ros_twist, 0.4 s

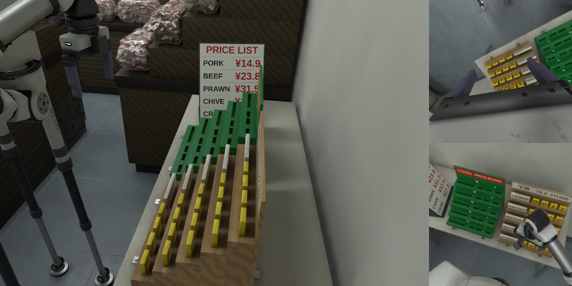R 496 -6 472, 0 0 -100, 0 100 0, 110. Base. Camera 1017 -608 783, -28 80 -54, 94 35 3

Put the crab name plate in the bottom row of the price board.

twist: {linear: {x: 0.000, y: 0.000, z: 0.000}, angular: {x: 0.00, y: 0.00, z: 0.00}}
gripper: {position: 0.110}
cmd_vel: {linear: {x: 0.126, y: 0.155}, angular: {z: 0.427}}
